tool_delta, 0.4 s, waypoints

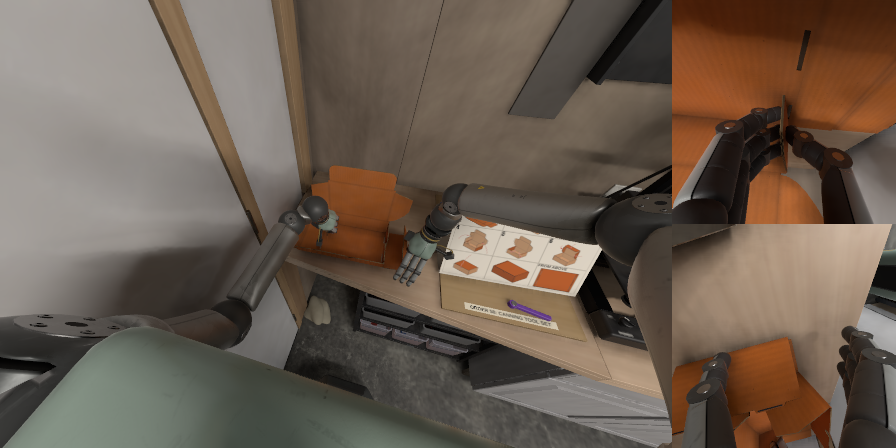R 242 677 395, -23 97 -5, -37 -13 -92, 126, tips 0 -73 146, 23 72 147, 0 72 147, -23 72 147. L -35 670 560, 11 87 47, -98 1 20, 0, tips 0 8 144, 23 -9 147, 0 -6 147, -23 -4 144. Base. Camera 717, 0 77 64, 100 0 0

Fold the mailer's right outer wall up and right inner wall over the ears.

R484503484499499498499t500499499i500500500m500499500r500500500 L509499511500502501501t500471482i500516492m500519491r500510495
